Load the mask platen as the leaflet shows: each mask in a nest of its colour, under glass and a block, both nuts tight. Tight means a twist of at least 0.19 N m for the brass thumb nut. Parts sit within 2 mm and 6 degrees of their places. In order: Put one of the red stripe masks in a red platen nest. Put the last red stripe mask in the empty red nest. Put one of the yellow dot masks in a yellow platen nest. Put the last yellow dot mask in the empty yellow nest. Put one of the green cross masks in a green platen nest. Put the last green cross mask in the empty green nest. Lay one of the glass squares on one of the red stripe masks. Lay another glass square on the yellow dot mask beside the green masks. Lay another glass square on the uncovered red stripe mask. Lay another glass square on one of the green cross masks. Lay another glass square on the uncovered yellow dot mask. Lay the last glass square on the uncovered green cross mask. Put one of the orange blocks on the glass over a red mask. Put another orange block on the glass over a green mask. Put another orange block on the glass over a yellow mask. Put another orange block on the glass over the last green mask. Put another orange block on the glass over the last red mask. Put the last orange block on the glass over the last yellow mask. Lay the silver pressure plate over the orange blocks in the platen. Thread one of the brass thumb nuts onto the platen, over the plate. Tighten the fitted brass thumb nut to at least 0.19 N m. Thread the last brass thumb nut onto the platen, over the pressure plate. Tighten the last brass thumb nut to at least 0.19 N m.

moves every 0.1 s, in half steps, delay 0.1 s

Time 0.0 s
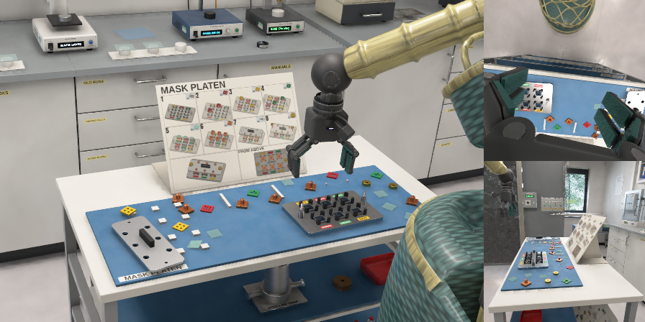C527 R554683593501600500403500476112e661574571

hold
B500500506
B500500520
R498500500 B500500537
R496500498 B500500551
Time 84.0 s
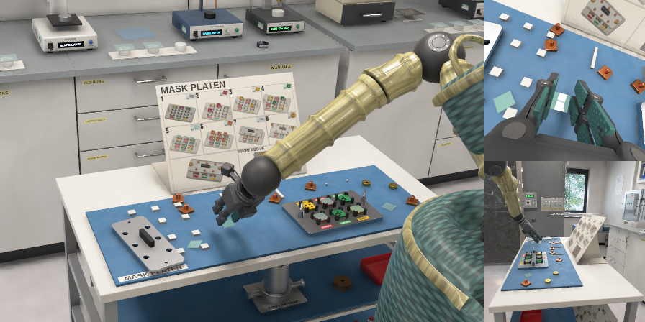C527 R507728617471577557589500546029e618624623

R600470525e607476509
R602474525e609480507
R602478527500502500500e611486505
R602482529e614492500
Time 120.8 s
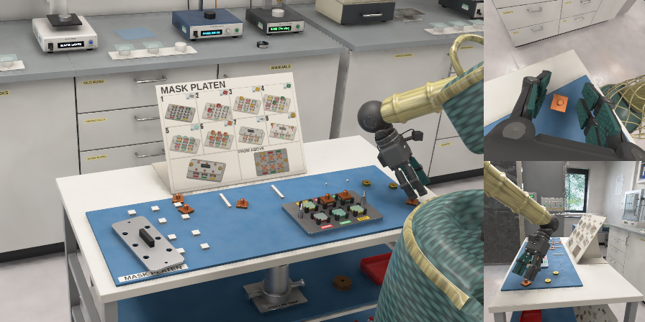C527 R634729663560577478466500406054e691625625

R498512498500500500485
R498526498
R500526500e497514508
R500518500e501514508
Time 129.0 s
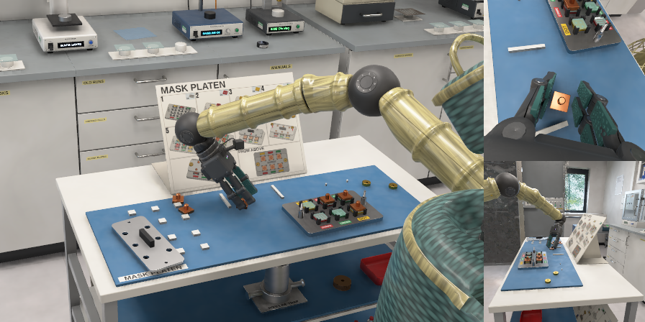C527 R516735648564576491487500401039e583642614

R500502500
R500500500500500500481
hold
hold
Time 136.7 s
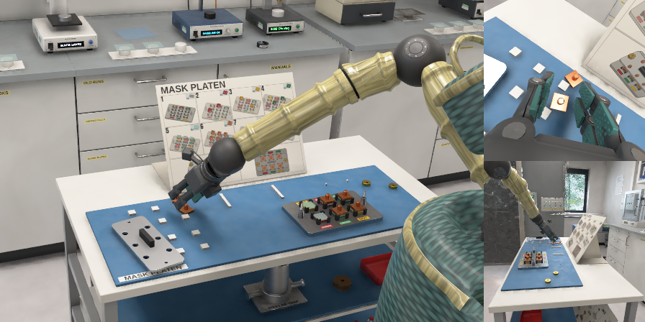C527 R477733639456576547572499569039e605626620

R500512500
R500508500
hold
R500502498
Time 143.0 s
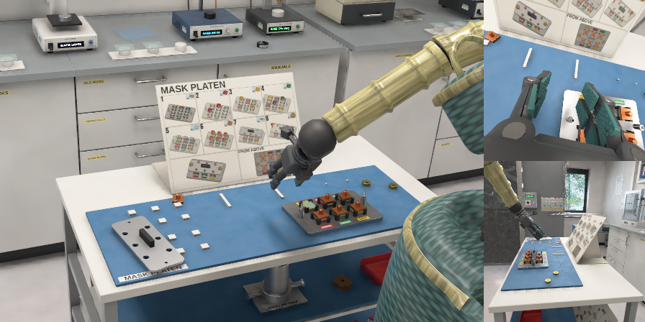C527 R537712637481577561595499531054e649602615

R392508527502514502500e390524499
R391512525500512502500e392530497
R393516525500512502500e393536495
R393518525502512502500e393542493
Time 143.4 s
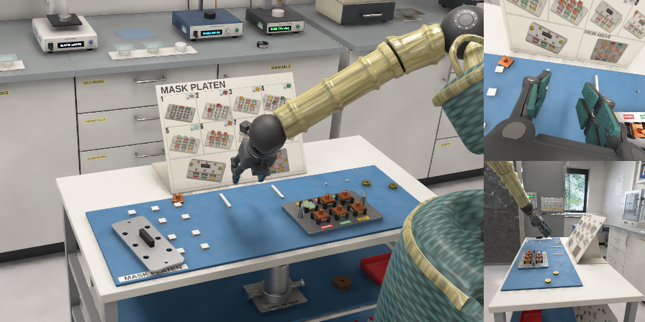C527 R514713643487577562598499521054e625607615

R394522527502512502500e395548491
R398526527502512500500e399554491
R407528524502510502500e409554488
R419528521502508502500e421552487
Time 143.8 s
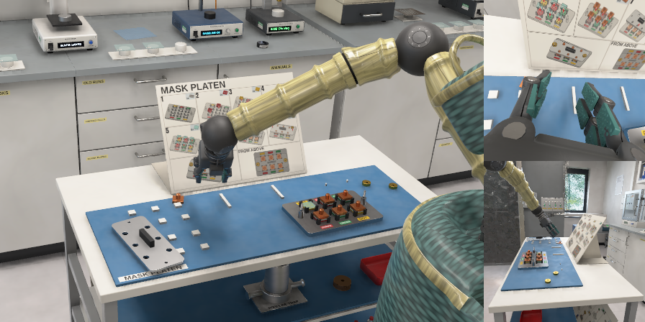C527 R490718648494577563599499511054e601618613

R435528516502508502500e433550488
R447528514502506502500
R461528511502504502500
R474524508
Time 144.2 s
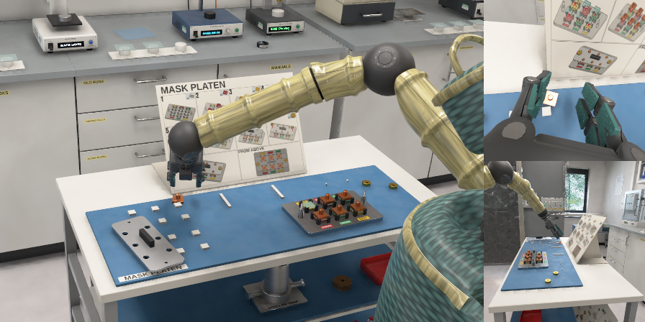C527 R475724651497577564600500505054e586628610

R488518505
R498510504
R500504502
R500500500500500500500
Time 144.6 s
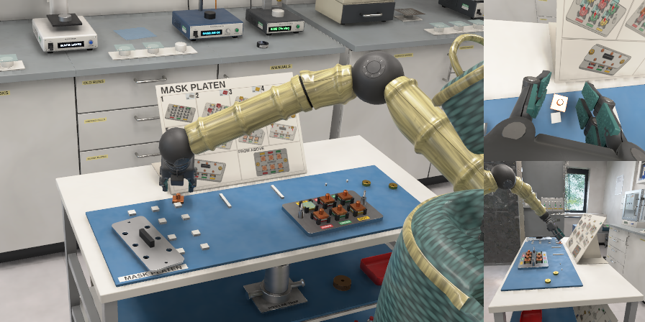C527 R472729653497577564600500504054e582632609

R500500498
hold
R500502500500500500485
R500514500
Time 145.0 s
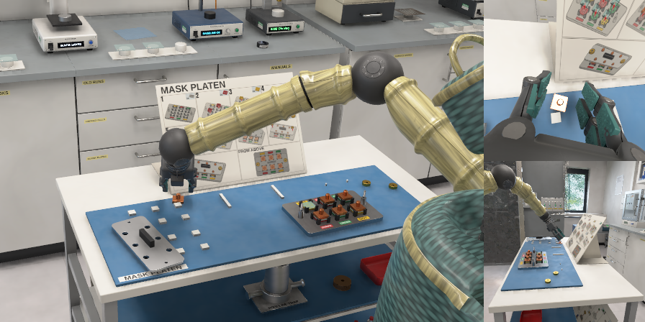C527 R472729653498577564600500504054e582632609

R500528498e496518506
R500528498
R500522500
R500512500
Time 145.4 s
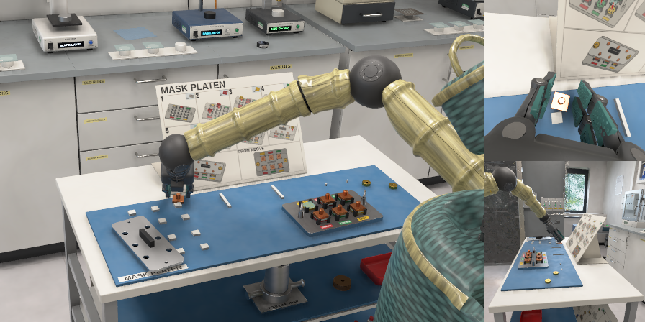C527 R472733652498577564600500504039e581635610

R500506500
R500504500
R502502500500500500481
hold
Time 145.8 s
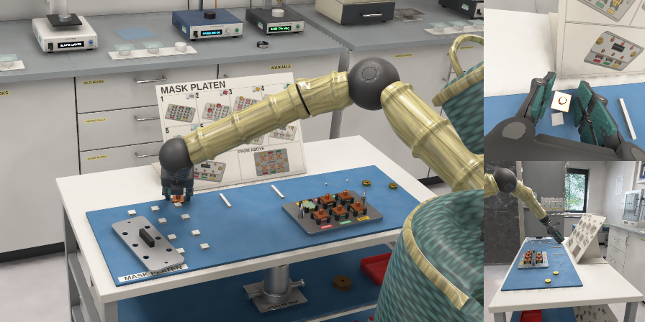C527 R471735653498577564600500504039e580636610

R500500500
hold
hold
hold
R504484500
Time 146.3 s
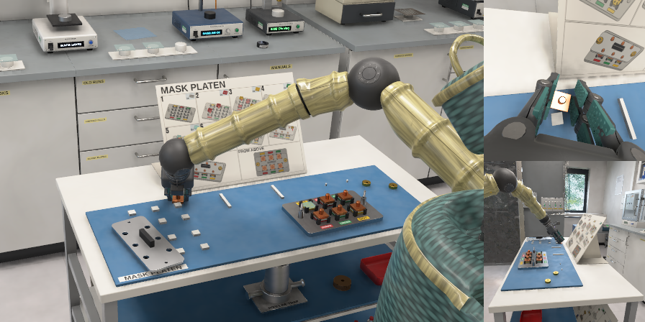C527 R472735652498577564600500504029e580636610

R514468499
R542464495500494500500e547460513
R570470491500490500500e572450523
R592474492500488500500e590444526
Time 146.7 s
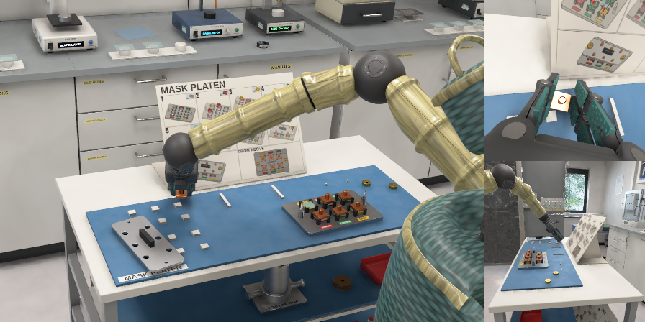C527 R478730652496576564600500507029e590628612

R600480489500486500500e598444523
R603484487498486500500e602448521
R607486489498486498500e606454519
R610488491498486498500e607460517
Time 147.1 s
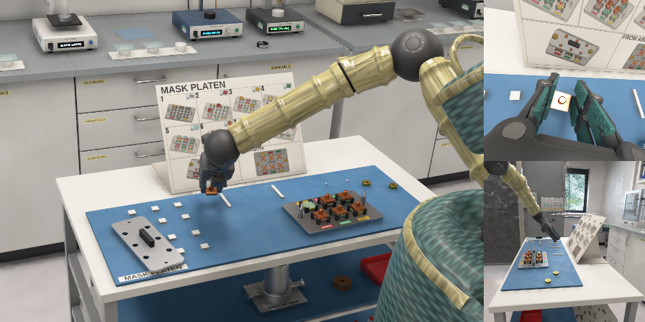C527 R499726650488576564598501517029e612616617

R607488489500486498500e607466513
R607490489500486498500e609470511
R607494489498486498500e613476508
R607494489498486498500e615480506
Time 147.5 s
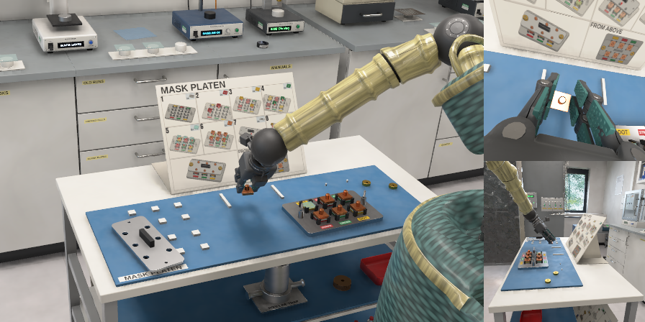C527 R520724648482576562596500527029e629611619

R607496489500486498500e616486502
R598498489500486500500e608492501
R586500490500488500500e598496497
R572502493500490498500e580500497
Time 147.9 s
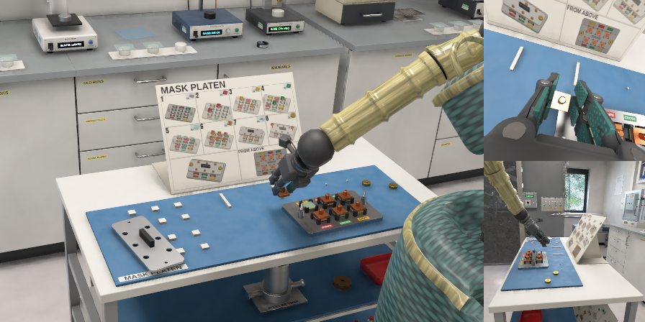C527 R542723646476576560593500537029e654608620

R560506494500492498500e568504497
R544508495e548506499
R532512496
R516510497
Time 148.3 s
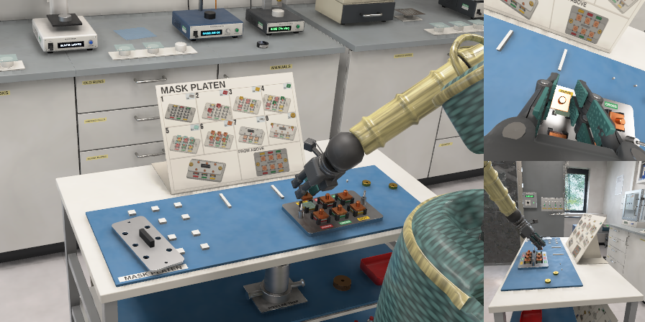C527 R556724645472576558590500543029e670609620

R504508500
hold
hold
hold
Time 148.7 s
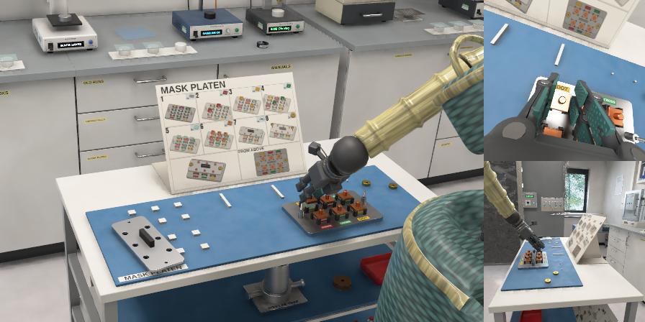C527 R558726645473576558591500542029e670610620

hold
R500504500
R500508500
R500508500
R500508498
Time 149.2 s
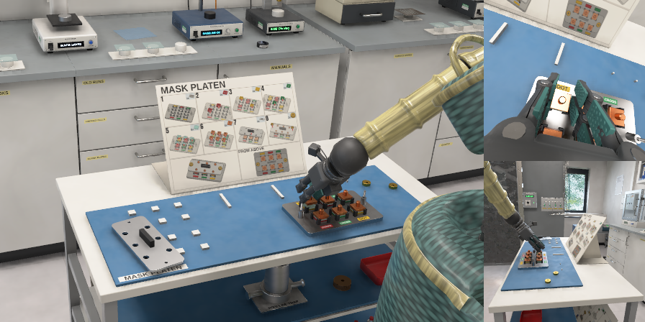C527 R558727645473576558591500542029e670610620

R500508498
R500508500
R500506500
R500504500500500500510
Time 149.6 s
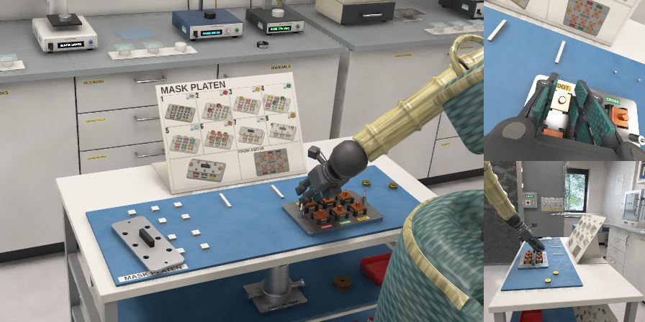C527 R558729645473576558590500543029e669611621

R500502500500500500506
hold
hold
hold
hold
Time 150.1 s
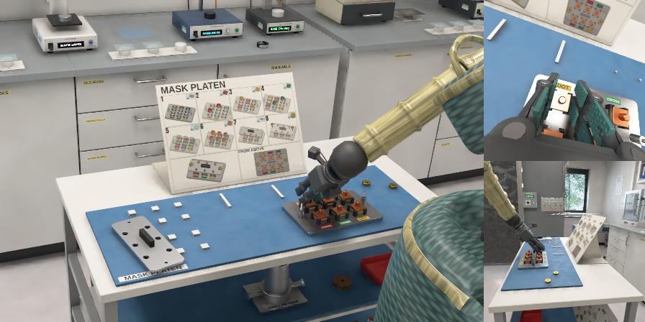C527 R558729645473576558590500543032e669611621

hold
hold
R498482498
R496462498500502500500e507480485
R487448493496518498500e481466479
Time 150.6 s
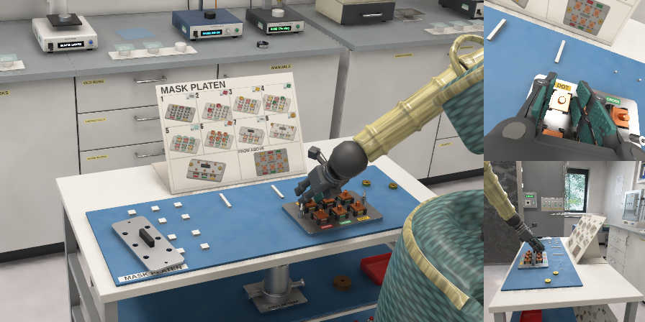C527 R558728645473576558590500543035e669611621

R475446488492536497505e444456474
R454452479488548497500e410458474
R442458472488556497500e390466475
R436466470486560499500e380476478
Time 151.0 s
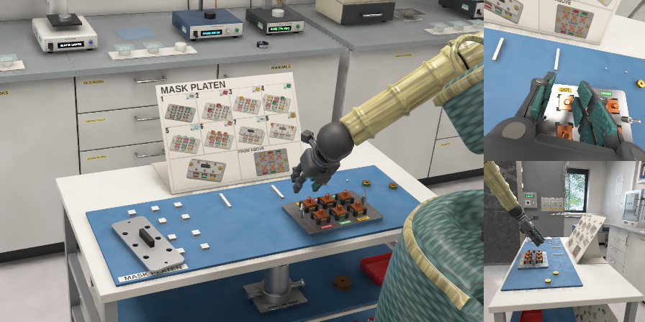C527 R553717642487580559598501521040e660603616

R432476467486560499500e385490482
R427482465486560501500e389502485
R427488465486560503500e397510489
R428490467486558505500e405514488
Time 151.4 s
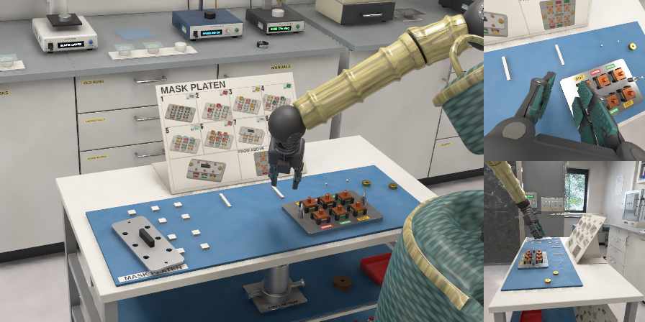C527 R538711635513586550597500476040e635600612

R427494465488558507500e411520490
R425496465489558509500e419524489
R425498465491558509500e425526491
R430500467491558511500
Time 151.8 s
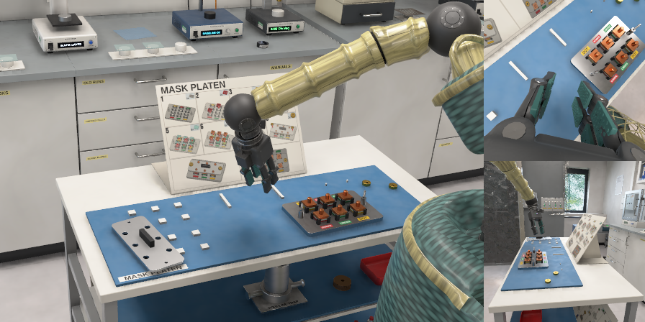C527 R523710627527591532577500436040e616604609

R430502467491560513500
R428504467493560513500
R428506467495558512500e447526490
R428508467497558514500e455524493
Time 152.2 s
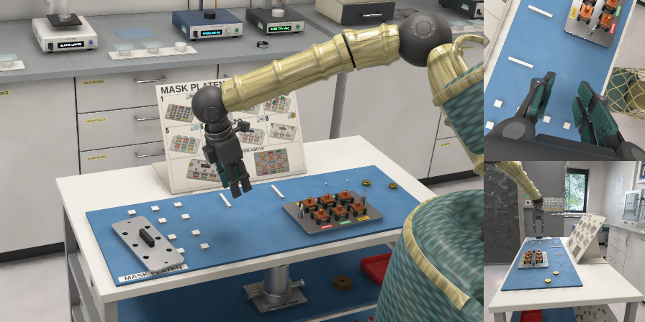C527 R507710620530594513541500409040e601609606

R430508469497558516500e457520489
R428510467499558516500e459516485
R426514467501558516500e459514481
R428514467503558514500e458508477
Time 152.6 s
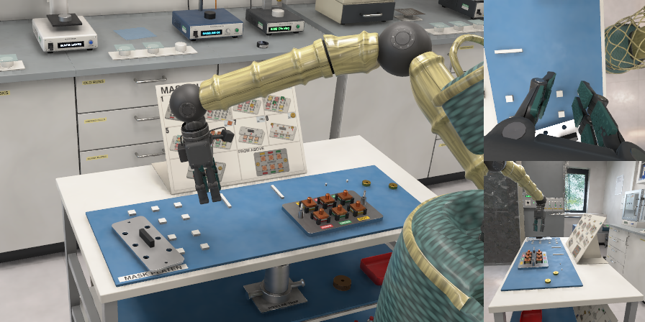C527 R491712612523597499498500400040e591614603

R430516469503558514500e460506475
R428518469505558516500e460504471
R430522471507558516500e458504465
R434526472509556513500e457502461
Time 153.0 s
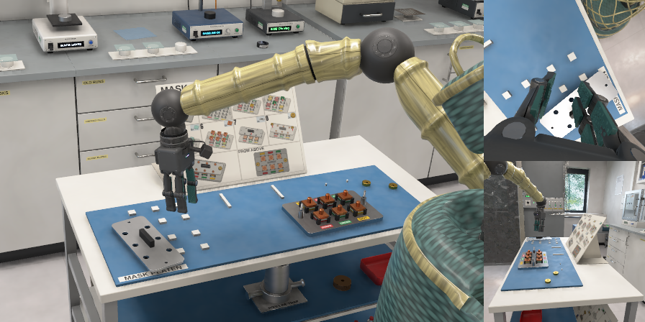C527 R475715605512599494455500411040e581616597

R440526474509552511500e457502459
R452526479509544509500e461502463
R463526484509536507500
R473526490506524506500
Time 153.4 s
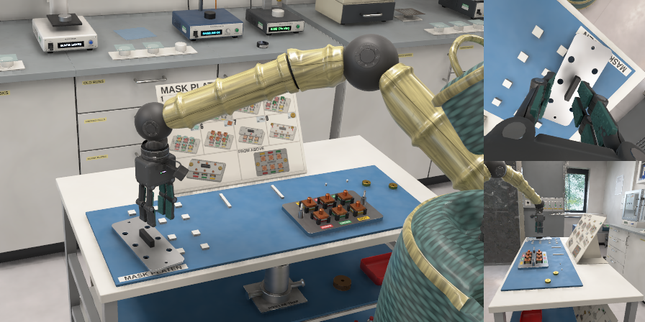C527 R462721599503600497424500435040e572617588

R481526491502514504500
R490522497
R496514500
hold
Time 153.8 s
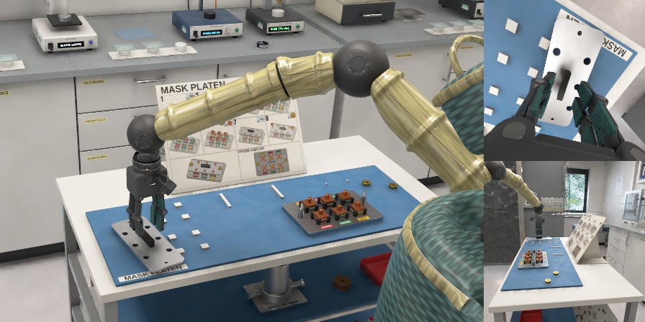C527 R457727597500600500417500445040e567620585

hold
hold
R500510500500500500485
R500520502
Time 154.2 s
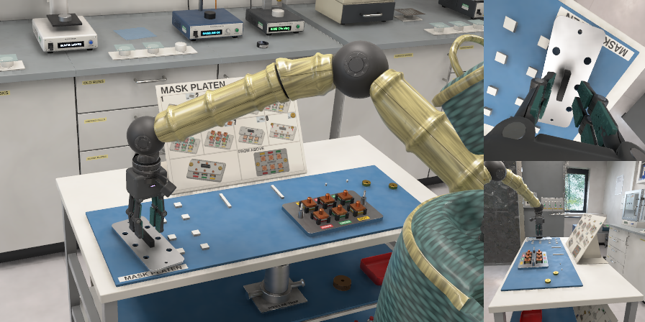C527 R457727597500600500417500445040e567620585

R500526502
R500526500
R502522498
R502516500
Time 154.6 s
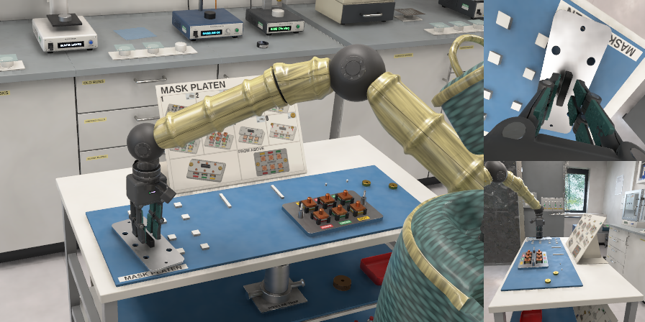C527 R457732597500600500417500445025e565622585

R500508500
R500504500
hold
R500500500500500500475
